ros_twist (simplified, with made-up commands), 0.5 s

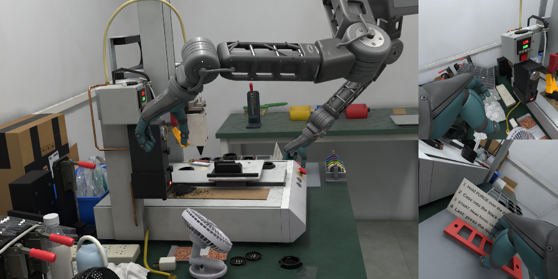R 384 -180 25, 4 3 -100, 89 46 5, 24, tips 15 20 124, 15 74 125, 6 43 70, -10 41 62. L 230 690 367, 16 -29 -94, -88 -48 0, 60, tips 15 -9 125, 21 -84 125, 5 -84 125, -13 -85 122. Base. Camera -518 1485 629, 60 -76 -24, -79 -60 -7

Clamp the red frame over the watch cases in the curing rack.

right_twist: {linear: {x: -0.061, y: -0.030, z: 0.114}, angular: {x: -0.01, y: 0.01, z: 0.00}}
right_gripper: {position: 0.009}
right_thumb: {thumb_x: 0.000, thumb_y: 0.000, thumb_z: 0.000}
right_index: {index_x: 0.000, index_y: 0.000, index_z: 0.000}
right_middle: {middle_x: 0.000, middle_y: 0.000, middle_z: -0.008}
right_ring: {ring_x: 0.000, ring_y: 0.001, ring_z: -0.006}
left_twist: {linear: {x: 0.000, y: 0.000, z: 0.000}, angular: {x: 0.00, y: 0.00, z: 0.00}}
left_gripper: {position: 0.060}
left_thumb: {thumb_x: 0.000, thumb_y: 0.000, thumb_z: 0.000}
left_index: {index_x: 0.000, index_y: 0.000, index_z: 0.000}
left_middle: {middle_x: 0.000, middle_y: 0.000, middle_z: 0.000}
left_ring: {ring_x: 0.000, ring_y: 0.000, ring_z: 0.000}
cmd_vel: {linear: {x: 0.000, y: 0.000}, angular: {z: 0.000}}
